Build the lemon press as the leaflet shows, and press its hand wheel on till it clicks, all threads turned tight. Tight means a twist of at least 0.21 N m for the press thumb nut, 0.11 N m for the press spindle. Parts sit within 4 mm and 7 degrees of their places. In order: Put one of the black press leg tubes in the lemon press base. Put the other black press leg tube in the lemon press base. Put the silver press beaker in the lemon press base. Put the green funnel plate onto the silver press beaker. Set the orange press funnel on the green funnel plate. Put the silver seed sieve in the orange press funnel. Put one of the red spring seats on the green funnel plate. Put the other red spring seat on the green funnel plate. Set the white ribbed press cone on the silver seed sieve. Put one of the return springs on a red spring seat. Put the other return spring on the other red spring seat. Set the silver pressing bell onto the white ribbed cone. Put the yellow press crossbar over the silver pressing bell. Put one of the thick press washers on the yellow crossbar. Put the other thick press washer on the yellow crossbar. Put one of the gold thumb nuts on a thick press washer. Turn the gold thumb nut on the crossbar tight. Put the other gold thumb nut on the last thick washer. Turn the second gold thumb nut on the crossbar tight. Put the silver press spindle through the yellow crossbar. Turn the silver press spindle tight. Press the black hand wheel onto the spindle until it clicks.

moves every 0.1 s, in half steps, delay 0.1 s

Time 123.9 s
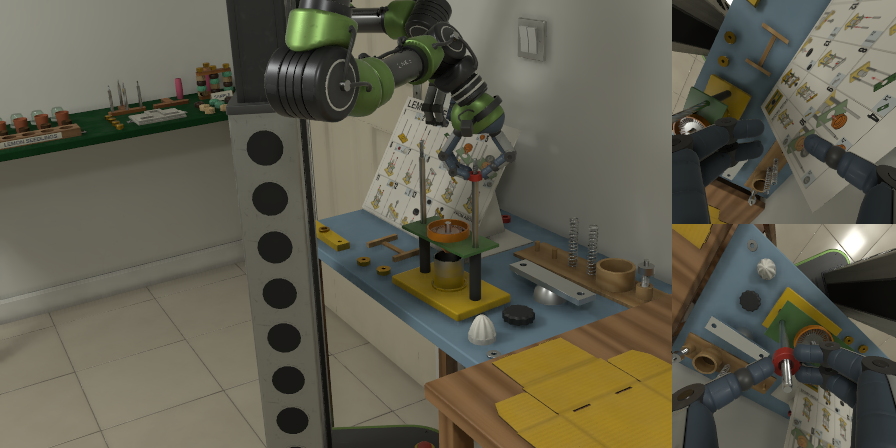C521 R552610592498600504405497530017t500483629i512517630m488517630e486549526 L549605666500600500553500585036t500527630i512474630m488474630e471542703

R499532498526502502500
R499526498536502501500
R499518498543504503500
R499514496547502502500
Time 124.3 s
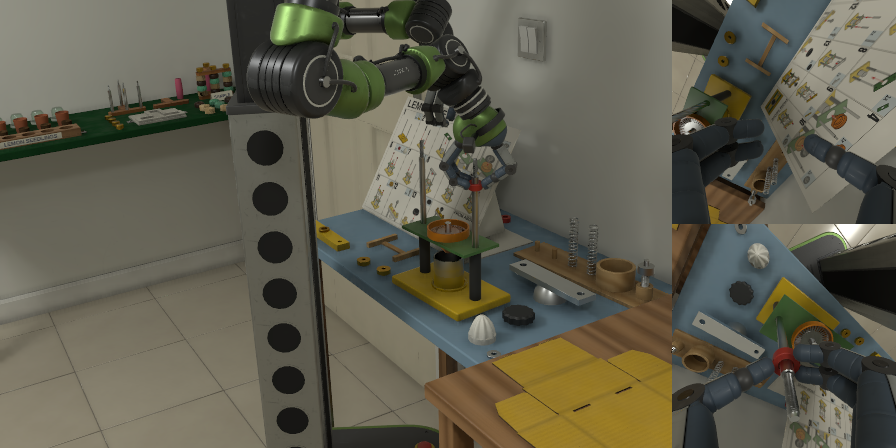C521 R552615592497598517405491530017t500483629i512517630m488517630e480547526 L549605666500600500553500585036t500527630i512474630m488474630e471542703

R497514497549502501500
R497516499548500499500
R499528498544500498500
R501544497539500498500
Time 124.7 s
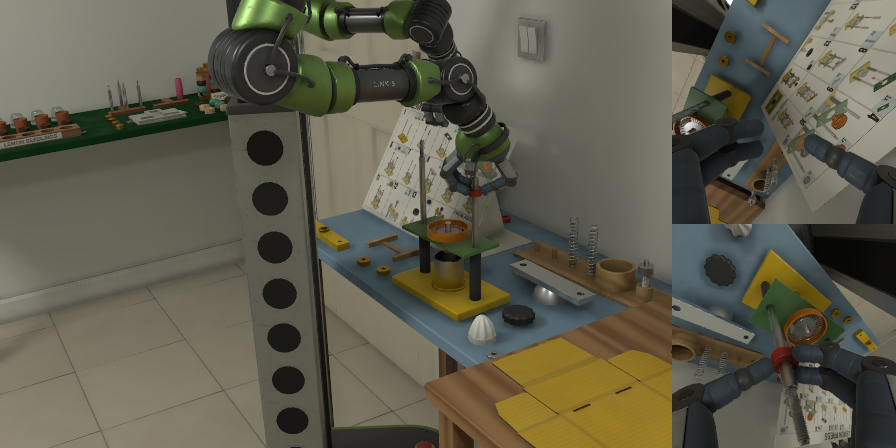C521 R552617593495591542405482527017t500483629i512516630m488516630e465543534 L549605666500600500553500585036t500527630i512474630m488474630e471542703

R501568497526502496500
R501588497516502497500
R502600499
R502600499
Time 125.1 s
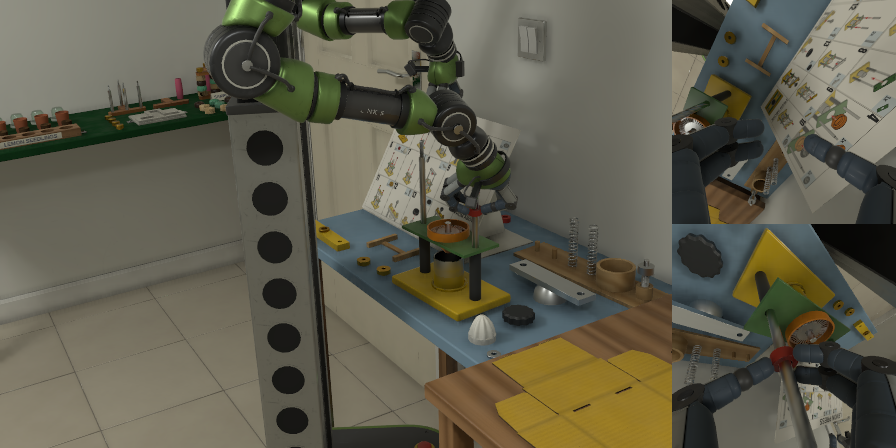C521 R552628593497584555405480525017t500483629i512517630m488516630e460543547 L548604666500600500553500585036t500527630i512474630m488474630e471542703

R502582499
R501560497
R500534500
R500518500
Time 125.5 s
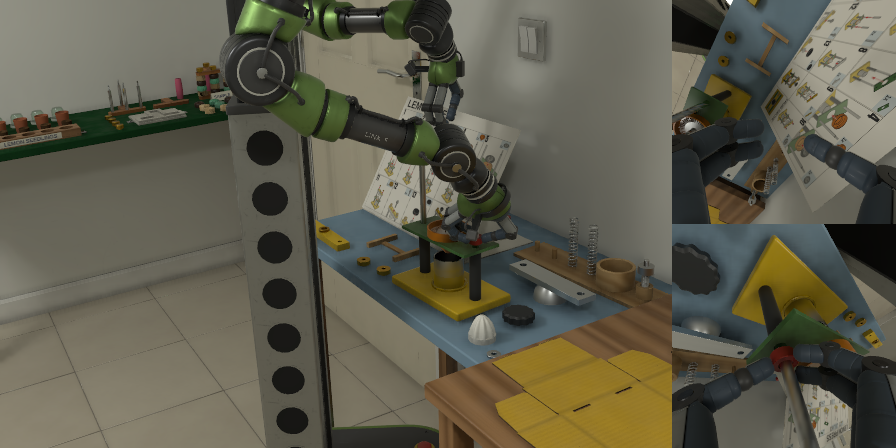C521 R552641593497583556405480525017t500483629i512517630m488516630e465547549 L549604666500600500553500585036t500527630i512474630m488474630e471542703

hold
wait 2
Lt500498502i500502501m500502501
hold
hold
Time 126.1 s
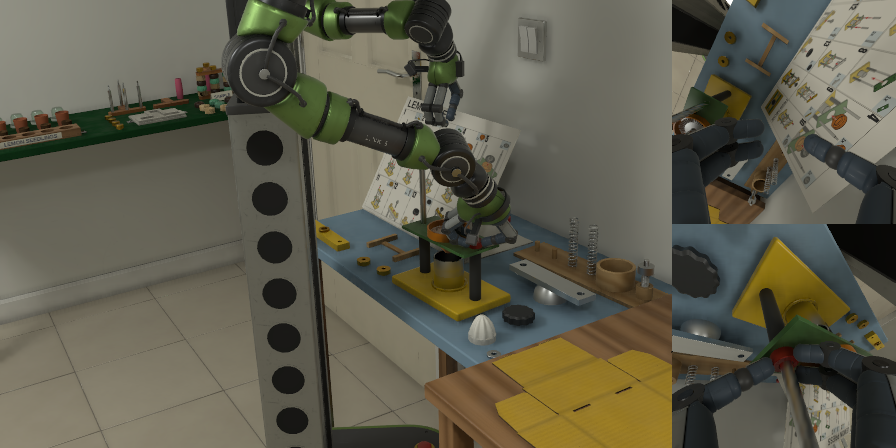C521 R552642593497583555405480525017t500483629i512517630m488516630e466547549 L548605666500600500553500585036t500527630i512474630m488474631e471542703

Lt500498502i500502501m500502501
hold
Li500502501m500502501
Lt500498501
Lt500498501i500502501m500502501
Lt500498501
Lt500500502i500502501m500502501
Li500502501m500502501
Lt500501502
Lt500502502i500502501m500502501
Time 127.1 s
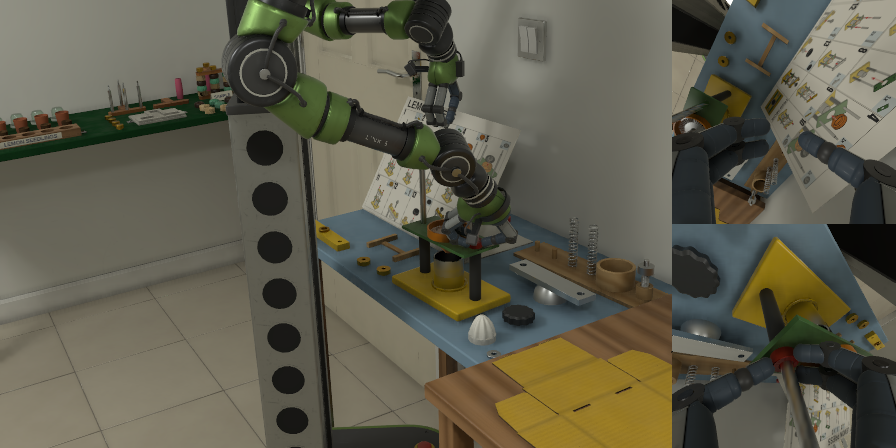C521 R552642593497583555405480525017t500483629i512517630m488516630e466547549 L548605666500600500553500585027t500523635i512480634m488480634e471542703

Li500502501m500502501
Rt500501499i500498499m500498499 L508496512t500502502
Rt500501500i500499500m500499500 L519490532t500502502i500502501m500502501
R498498492499500498500t500498500i500502500m500502500 L531480557t500502502
R496490482t500497500i500503500m500503500 L542474579t500503502i500502501m500502501
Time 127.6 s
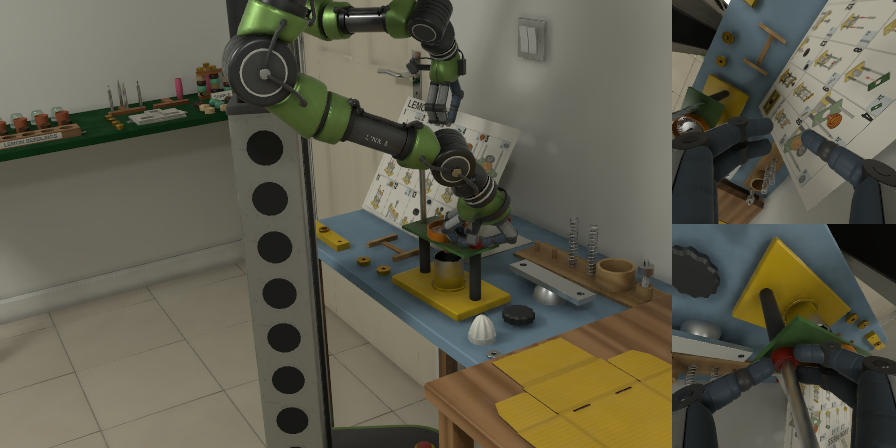C521 R552642593497583555405480525017t500483629i512517630m488517631e466547549 L550604669499600500553501585027t500526638i512482635m488482635e469542700

R491476467497504497500t500495500i500504500m500504499 L545470586
R487456454492506496500t500491500i500508500m500508499 L540472579t500503502i500502501m500502501
R483444453487508498500i500506500m500507500 L530478562t500503502
R484444470481510500500 L519488538i500502501m500502501
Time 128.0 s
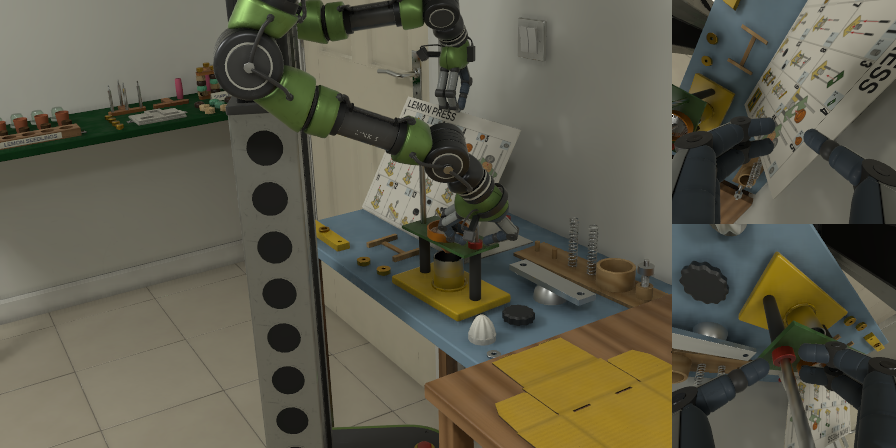C521 R551638587500585553405482527030t500476629i512523630m488523630e462545553 L557599681499600499553501585029t500529640i512484636m488484636e462543678

R484450488478510503500 Lt500503502
R486454502473510502500 Lt500503501i500502501m500502501
R489448506469512502500 Lt500503501
R493442504465516501500 Lt500503501i500502501m500502501
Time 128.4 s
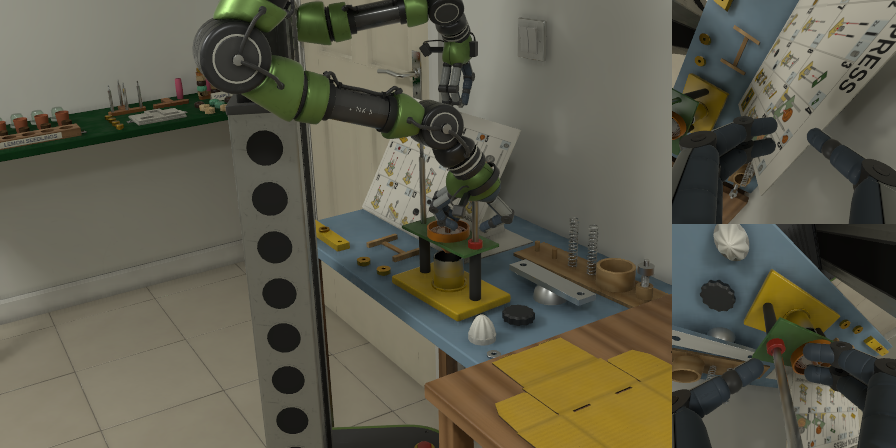C521 R548630585500591542407484534036t500473629i512525630m488526630e457541544 L558598685500600500553501585030t500533642i512485637m488485637e463544671

R495430497460518500500 Lt500503501
R494420487458516501500 Li500502501m500502501
R495410470458510501500 Lt500503501
R495408453459504503500 Li500502501m500502501
